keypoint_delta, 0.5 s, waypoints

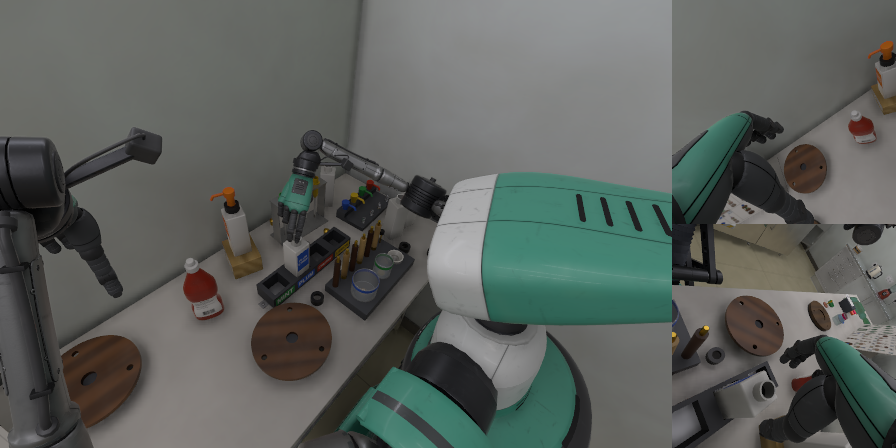R -63 581 596, -14 99 1, -14 -1 -99, 76, tips 15 3 124, 24 93 126, 6 95 125, -10 40 67, -21 39 60. L -288 328 254, 1 100 1, 74 0 -67, 96, tips 15 12 123, 21 -106 124, 4 -106 125, -13 -107 122, -28 -104 102. Base. Camera 800, 5 69 72, 100 -7 0

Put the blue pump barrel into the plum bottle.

R482488566538502455489502561t500519500i500481499m500476500r500499500l500500500 L500500500 B500500500
